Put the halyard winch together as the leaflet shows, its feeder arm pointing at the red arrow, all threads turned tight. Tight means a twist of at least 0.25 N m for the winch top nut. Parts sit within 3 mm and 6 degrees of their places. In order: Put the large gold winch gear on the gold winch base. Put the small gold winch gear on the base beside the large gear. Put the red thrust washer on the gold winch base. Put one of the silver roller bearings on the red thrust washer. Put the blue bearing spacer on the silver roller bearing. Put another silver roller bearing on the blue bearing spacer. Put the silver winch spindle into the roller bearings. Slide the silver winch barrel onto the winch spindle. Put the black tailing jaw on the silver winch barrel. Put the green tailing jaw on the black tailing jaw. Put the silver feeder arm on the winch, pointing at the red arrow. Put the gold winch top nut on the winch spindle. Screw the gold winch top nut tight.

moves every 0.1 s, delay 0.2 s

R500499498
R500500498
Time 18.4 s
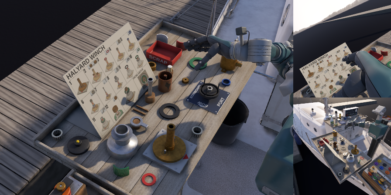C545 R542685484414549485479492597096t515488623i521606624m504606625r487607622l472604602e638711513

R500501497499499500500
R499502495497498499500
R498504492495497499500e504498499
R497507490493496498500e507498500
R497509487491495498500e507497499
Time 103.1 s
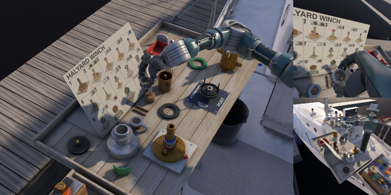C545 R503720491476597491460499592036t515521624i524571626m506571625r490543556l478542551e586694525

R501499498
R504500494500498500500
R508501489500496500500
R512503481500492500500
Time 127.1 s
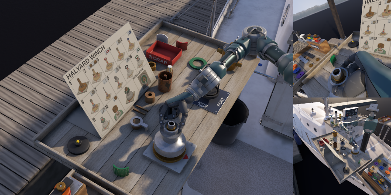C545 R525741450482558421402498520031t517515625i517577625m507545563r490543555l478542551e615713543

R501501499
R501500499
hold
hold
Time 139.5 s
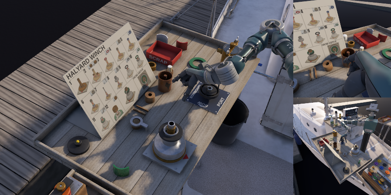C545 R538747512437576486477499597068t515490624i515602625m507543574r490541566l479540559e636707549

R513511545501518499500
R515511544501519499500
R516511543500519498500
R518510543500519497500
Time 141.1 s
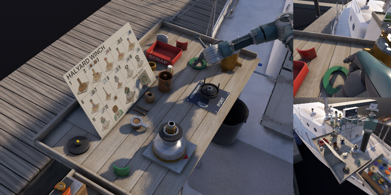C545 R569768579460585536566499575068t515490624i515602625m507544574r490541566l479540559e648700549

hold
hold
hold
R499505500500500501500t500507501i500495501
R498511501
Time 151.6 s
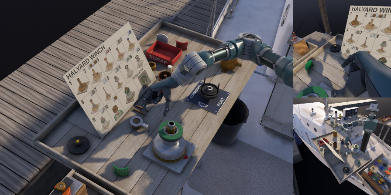C545 R508741471483577438403498525041t515507625i515584626m507543573r490540565l478539559e609720539

R474533522499489501500
R478529518500490501500
R486522509500493501500
R494516502501496501500
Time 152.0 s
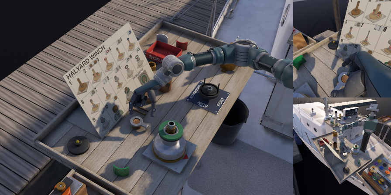C545 R495758482494574433400498507046t515505625i515588626m507544574r490540566l478539560e603726534

R499508499
hold
R501499498500500500500
hold
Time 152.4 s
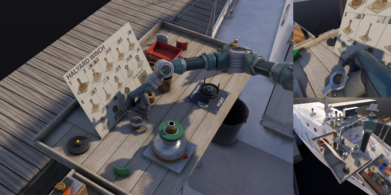C545 R493762483496575434400498503046t515505625i515588626m507544574r490540566l478539560e601729531

hold
hold
Re499492502
Re498483505
Re497480505
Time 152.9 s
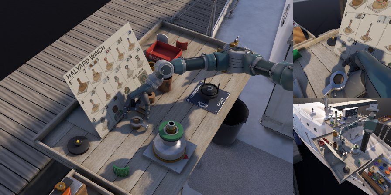C545 R493762483497575433400498503046t515505625i515588626m507544574r490540566l478539560e600728532

Re497481504
Re497481503
Re497483502
Re496484501
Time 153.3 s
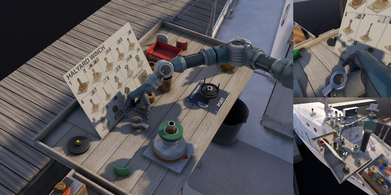C545 R493762483497575433400498503046t515505625i515588626m507544574r490540566l478539560e599719534

Re495484500
Re497484500
Re496485499
hold
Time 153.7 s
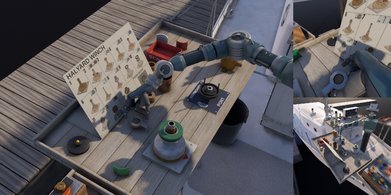C545 R493762483496575433400498503046t515505625i515588626m507544574r490540566l478539560e598711534

Re498495499
hold
hold
hold
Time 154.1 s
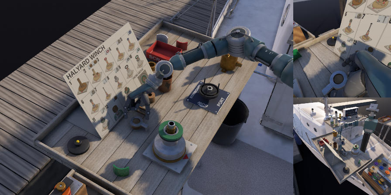C545 R493762483496575434400498503046t515505625i515588626m507544574r490540566l478539560e597708534

R502504495i500497500
R502508492t500502500i500495500
R501509493
R501507496i500495500
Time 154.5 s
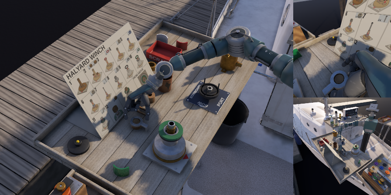C545 R493764482497575434400498503045t515505625i516586626m507544574r490540566l478539560e596708534

R501504498t500502500i500495500
Ri500495500
Rt500502500i500495500
Ri500495500
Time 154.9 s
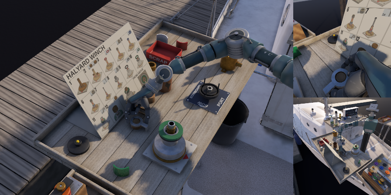C545 R493766481496575433400498503040t515507625i516580626m507544574r490540566l478539560e596710533

Rt500502500i500495500
Rt500503500i499500500
R502500499
Rt500503500
R502499499t500503500
R501497499t500504500
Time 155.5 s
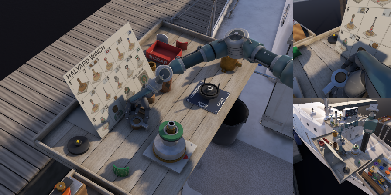C545 R493766481497575434400498503035t515512625i515578626m507544574r490540566l478539560e596710533

R503492499t500504500
R505485498t500504500
R511477497501499500500t500504499i501494499l501500499
R518470496t501513498i502484498m500500497r500500498l501500498
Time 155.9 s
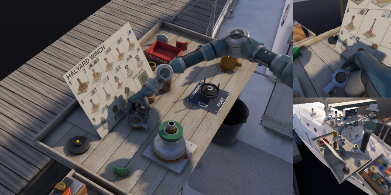C545 R494763481497575434400498503031t515515625i514578626m507544574r490540566l478539560e597708534

R525463493500498500500t501521496i503477495r500500497l501500497
R529460491500497500500t500502500i500499500m500500501r500500501l500500501
R531460488500496500500t499499501i499502502r500500502e521480511
R531461485t499497502i498504503l500500502e521481510
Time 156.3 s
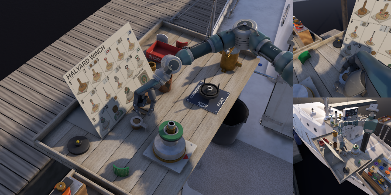C545 R504749478498575434400498500006t516531622i517560623m507544572r490540564l479539558e605700539

R531463480500497499500i499499501e519484508
R531467474500497499500t500504500i500495500
R527473466t500506500i501494500
R523480459
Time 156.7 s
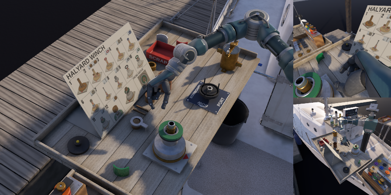C545 R517733470501575434400498496011t515528624i515564626m507544574r490540566l479539560e613692543

R518489458t500504500i501494500
R513496462t500504500i500494500e489487493
R508503473t500504500i500494500
R505506484t500504500i501494500
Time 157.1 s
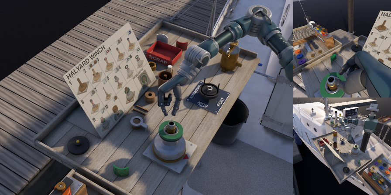C545 R524728453502575434400498496002t515534624i516557626m507544574r490540566l479539560e610686541

R503505493t500504500
Rt500505500
Rt500505500
Rt500505500
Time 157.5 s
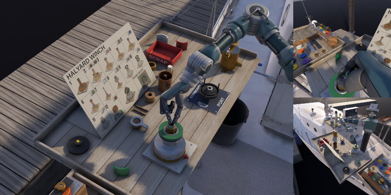C545 R525730449502575434400498495000t515538625i517552626m507544574r490540566l479539560e608686539

R501500499t500504498i500495498
R498501504499500500500t500494500i499504501
R494503511t499477501i498522502
R488507520499501500500t500470501i498536500
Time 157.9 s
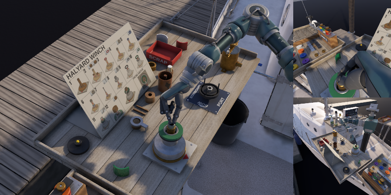C545 R525730450502574433400498495000t515539624i516552626m507544574r490540566l479539560e609686540

R483512526498501500500t500472499i499528498
R477518530498501500500i500518497
R473523532499502500500i500507498
R471527530500502501500
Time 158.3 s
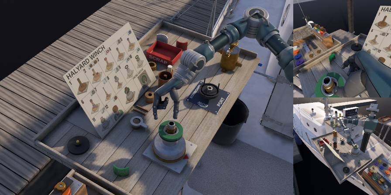C545 R517735461501573431400498497042t515508625i515586626m507544574r490540566l479539560e609692541

R471529528501502501500
R470530527501503500500
R470530525501503500500e482516490
R474530521502502501500e482516489
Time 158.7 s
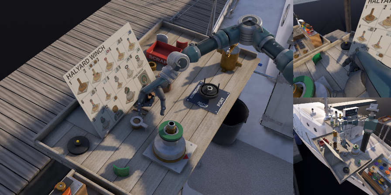C545 R504748475499573431400499500046t515505624i515588625m507544574r490540566l479539560e604700539

R478528516503502501500e484518489
R486522508
R493515502
R499508499
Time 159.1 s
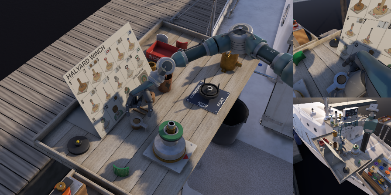C545 R494760483497574433400498502046t515505624i515588625m507544574r490540566l479539560e598707535

hold
hold
hold
hold
